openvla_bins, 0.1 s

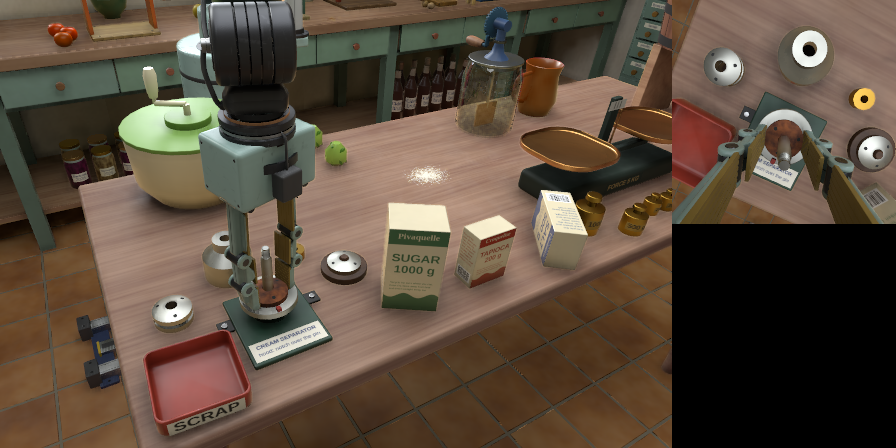R -100 83 733, -3 82 58, 69 -40 60, 53. Camera 555, 2 -82 -57

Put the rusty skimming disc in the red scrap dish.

128 122 124 128 128 128 64
